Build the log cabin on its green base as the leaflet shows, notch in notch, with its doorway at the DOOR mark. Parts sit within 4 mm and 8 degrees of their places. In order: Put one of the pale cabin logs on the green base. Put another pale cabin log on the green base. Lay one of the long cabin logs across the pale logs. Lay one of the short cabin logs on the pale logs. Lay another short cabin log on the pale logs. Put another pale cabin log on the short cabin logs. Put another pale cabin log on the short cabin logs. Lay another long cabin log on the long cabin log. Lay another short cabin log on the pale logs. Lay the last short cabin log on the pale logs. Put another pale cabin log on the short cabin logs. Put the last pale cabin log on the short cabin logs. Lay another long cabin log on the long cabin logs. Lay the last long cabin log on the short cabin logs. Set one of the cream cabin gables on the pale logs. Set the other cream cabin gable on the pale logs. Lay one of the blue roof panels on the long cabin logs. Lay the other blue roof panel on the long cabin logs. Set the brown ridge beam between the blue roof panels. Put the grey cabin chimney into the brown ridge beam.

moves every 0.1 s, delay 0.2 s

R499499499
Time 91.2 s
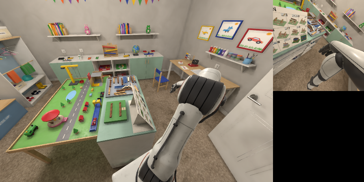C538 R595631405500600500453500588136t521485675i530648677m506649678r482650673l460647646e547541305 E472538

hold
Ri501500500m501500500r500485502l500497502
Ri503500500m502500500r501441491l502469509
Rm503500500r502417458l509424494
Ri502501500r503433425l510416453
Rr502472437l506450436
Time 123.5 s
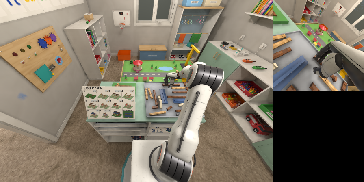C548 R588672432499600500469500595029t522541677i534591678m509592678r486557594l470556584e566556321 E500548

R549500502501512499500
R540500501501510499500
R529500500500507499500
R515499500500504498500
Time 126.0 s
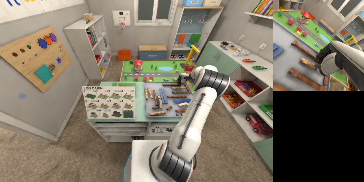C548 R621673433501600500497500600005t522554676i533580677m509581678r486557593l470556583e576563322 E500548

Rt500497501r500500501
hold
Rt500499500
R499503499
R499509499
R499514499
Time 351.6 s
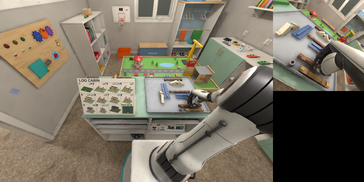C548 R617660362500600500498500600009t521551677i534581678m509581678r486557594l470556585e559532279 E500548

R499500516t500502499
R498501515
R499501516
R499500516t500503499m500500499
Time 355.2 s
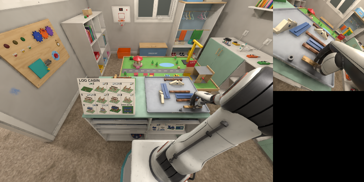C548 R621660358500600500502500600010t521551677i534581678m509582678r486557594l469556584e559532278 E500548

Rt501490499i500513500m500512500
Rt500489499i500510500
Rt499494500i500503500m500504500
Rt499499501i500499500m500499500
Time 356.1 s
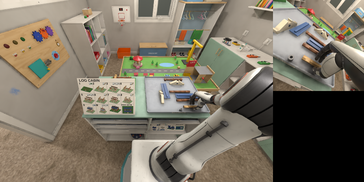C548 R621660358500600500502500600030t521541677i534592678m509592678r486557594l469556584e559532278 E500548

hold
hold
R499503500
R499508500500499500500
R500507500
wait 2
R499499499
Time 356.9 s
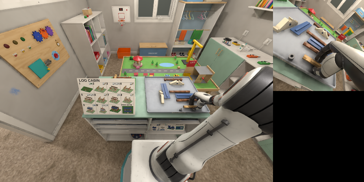C548 R621663358500600500501500600030t521541677i534592678m509592678r486557594l469556584e561532279 E500548

Rt500501500i500499500m500499500
Rt500505500i500495500m500495500
hold
Rt500505500i500495500m500495500
Rt500504500i500495500m500495500
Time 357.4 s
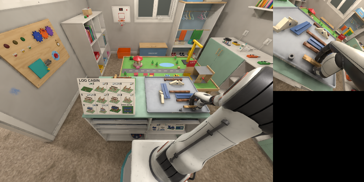C548 R621662358500600500501500600024t521544677i534589678m509589678r486557594l469556584e561532279 E500548

Rt500499500i500495500m499500500
Rt500505498i500498499m500498499l501500500
Rt501511497i499498498m500497498r500500496l501500497
Rt502516496i499496498m500494498l501501496
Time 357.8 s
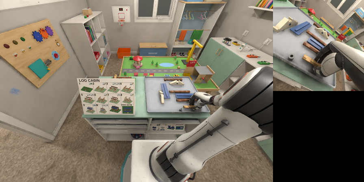C548 R621662358500600500501500600020t521544677i534585679m509586678r486557594l469556584e561532279 E500548

Rt501514496i499494498m500494497r500500496
Ri499493498m500493497r500500496l501501496
R499490500r500500496
R499479500r500501496l501501497
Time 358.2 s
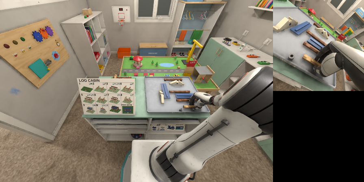C548 R621662358500600500501500600017t522548676i534586678m509586678r486557589l470557580e561532279 E500548

R494472502500498499500r500501496l500501497
R486471506500495500500
R474476512500492500500r499501496l500501497
R464484517499489500500
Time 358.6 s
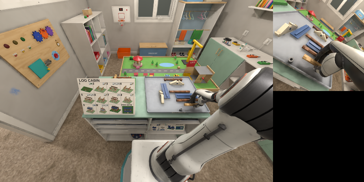C548 R619653359501600501499499600017t522547676i534586678m509586678r486558584l470558576e557531276 E500548

R457492521499486501500
R455495522500485501500r500502498l500501499
R453496522500485501500
R453496522500485501500
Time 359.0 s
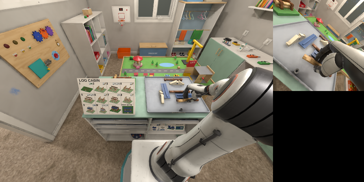C548 R603647367501600500481500598017t522548676i534586678m509586678r486559581l469559573e551529274 E500548

R453497523501486501500
R453497522501486501500
R452497522501485501500
R452496523501485502500
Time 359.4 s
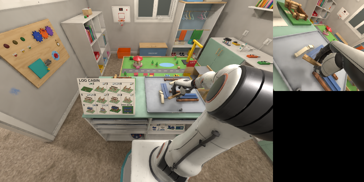C548 R583646377502600500460501592017t522548676i534586678m509586678r486560580l469560573e548529276 E500548

R453496523501485502500
R453496522501485501500
R453497522501485501500
R453496522501485502500
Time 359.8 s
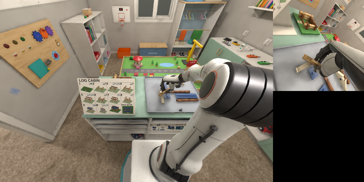C548 R565644386501600500442501581017t522548676i534586678m509586678r486560580l469560572e547530281 E500548

R453497522500485502500
R454497523501486501500
R453496523501486501500
R452496522501485502500
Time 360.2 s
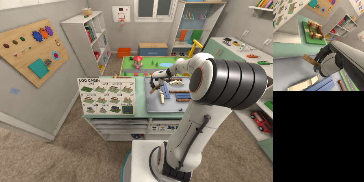C548 R541643397501600499423501564017t522548676i534586678m509586678r486560580l469560572e546532289 E500548

R453496522501485502500
R453496523501485501500
R453496523501486501500
R454497522501486501500
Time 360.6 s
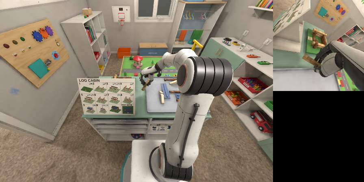C548 R521642407501600500411501545017t522548676i534586678m509586678r486560580l469560572e543537301 E500548

R454496522501485501500
R454496522500485502500
R454496522500486502500t502512496m499493497r499501499
R455497522501486501500
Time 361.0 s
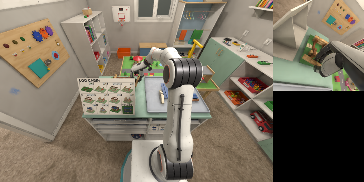C548 R503640416502600500403502526017t522548676i534586678m509586678r486560580l469560572e537545314 E500548

R464502517501489501500
R477508510501493501500
R490507505
hold
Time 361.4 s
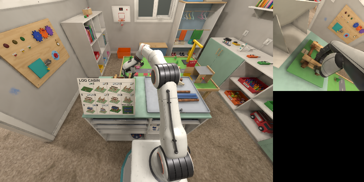C548 R483641426501600499400501504017t522547676i534586678m509586677r485561579l469560572e530558328 E500548

hold
hold
R501499499
hold
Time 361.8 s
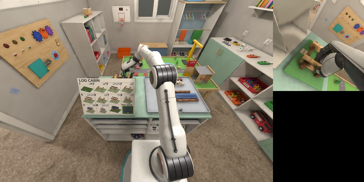C548 R481642427500600500400500503017t522547676i534586678m509586677r485561579l469560572e528560330 E500548

hold
R502499499
hold
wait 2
R501504499500499501500
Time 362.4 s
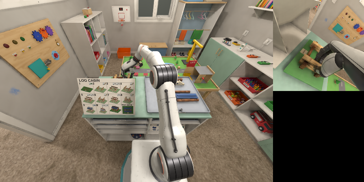C548 R481642427500600501400500503017t522547676i534586678m509586677r485561579l469560572e529560330 E500548

R502509499500498501500
R502511499
R501508499
hold
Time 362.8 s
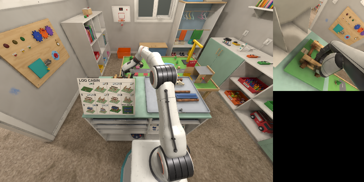C548 R481645427499600500400499501017t522547676i534586678m509586677r485561579l469560572e529561331 E500548

R501500499
hold
hold
Rt500509498i499495499m500495499
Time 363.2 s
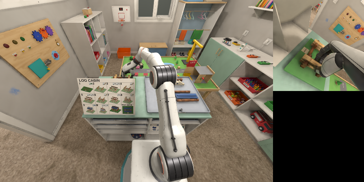C548 R481647427499600500400499502017t522547676i534586678m509586677r485561579l469560572e529562331 E500548

Rt500503499i500498499m500498499
Rt500499500i500501500m500501500
Rt500499500i500502500
Rt500499500i500502500m500502500
Rt500498500i500502500m500503500
Rt500497500i500502500
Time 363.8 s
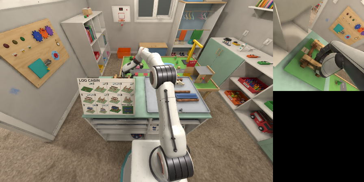C548 R481647427499600500400499502021t522545676i534587678m509587678r485561579l469560572e529562331 E500548

R500499499t500498500i500503500m500502500r500499502l500499502
Rm500502500l499500504
Rt500499500r500498508l500498505
Rr500498506l502497508
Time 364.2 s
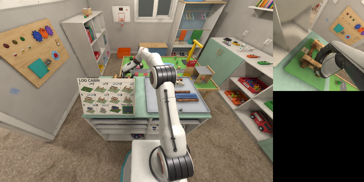C548 R481647427499600500400499502027t522543676i534590678m509590678r485560581l468559574e529562331 E500548

Rr500499504l502497505
R501497499r501498505l501498504
R501487499l500500503
R504476498500501500500r500500503l501500503
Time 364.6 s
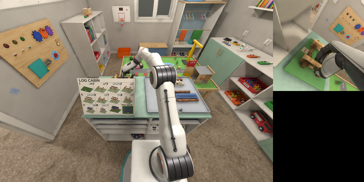C548 R481647427499600500400499502028t522542676i534591678m509591678r486558587l469556581e529562331 E500548

R517475492500505500500r499500502
R531483487500510500500r499501502
R543493484500513500500
R548501482500515500500
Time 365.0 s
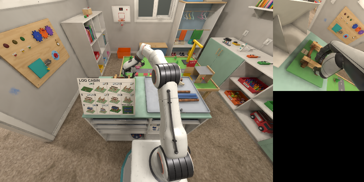C548 R486639425500600501400500507028t522542676i534591678m509591678r486556592l470556585e530557328 E500548

R550505480500516500500r500500501
R550504480499515500500
R551504481499515499500
R550505481500516499500
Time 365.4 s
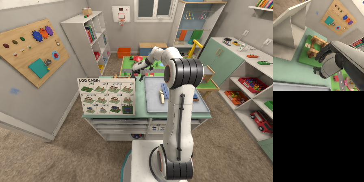C548 R504639418499600501404499527028t522542676i534591678m509591678r486557593l470556585e538545315 E500548

R549505480500516499500
R551505480499516499500
R550505481499515499500
R550505481500515499500
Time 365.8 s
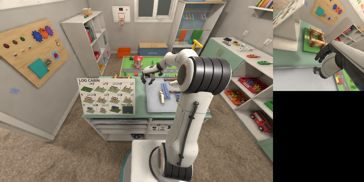C548 R529642409499600501415499553028t522542676i534591678m509591678r486557594l470556585e544538303 E500548

R550505481500516499500
R550505481499516499500
R550505481499516499500
R550505481499515498500
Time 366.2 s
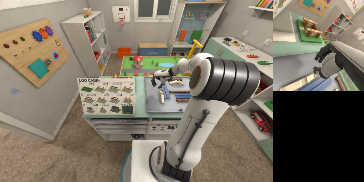C548 R549644401499600501429498570028t522542676i534591678m509591678r486557594l470556585e548534293 E500548

R550505481500515498500
R550505482500516499500
R549505482499516499500
R549506482499516498500
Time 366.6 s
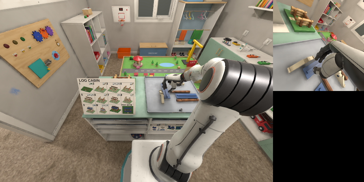C548 R574647392499600501451498587028t522542676i534591678m509591678r486557594l470556585e551532287 E500548

R550505482499516498500
R550505481499515499500
R551505481500516499500
R548505483500515498500
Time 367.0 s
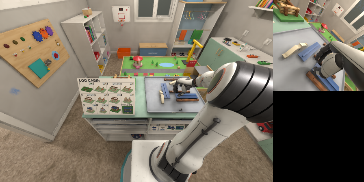C548 R595650383499600501474499597028t522542676i534591678m509591678r486557594l470556585e554532284 E500548

R540504486499512498500
R529503490499509499500
R516501495500505499500
hold
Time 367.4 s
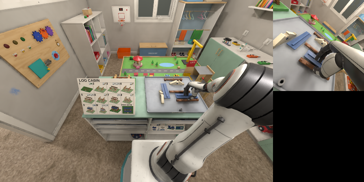C548 R614652376499600500495499600028t522542676i534591678m509591678r486557594l470556585e558533283 E500548

hold
R499499500
hold
hold
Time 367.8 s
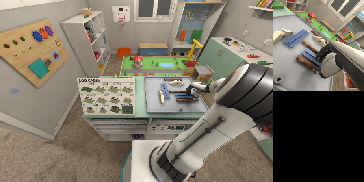C548 R617652375500600501497499600028t522542676i534591678m509591678r486557594l470556585e560533283 E500548

R499500500
hold
R499499500
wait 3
Rt500504500i500495500m500495500
Rt500510500i500490500m500490500
Rt500502500i499499500m500499500r500500499
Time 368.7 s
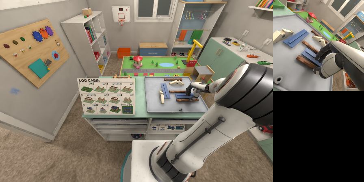C548 R617652375500600501497499600028t522542676i534591678m509591678r486557594l470556585e559533282 E500548

Ri499499500m500499500r500501500
Rt500502500i500497500m500497500r500501500
Rt500503500i500496500r500500501
Rt500504500i500496500
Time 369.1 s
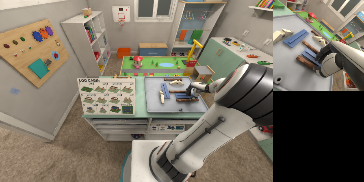C548 R617652375500600501497499600019t522546676i533586678m509586678r486557594l470556585e559533282 E500548

Rt499500500i500499500
Rt500505499i500497499m500497499r500500498l500500498
Rt500501500i500499500m500499500r500500499l500499500
Rt500501500i500499500
Rt500505498i499497499m500498499r500501498l501500498
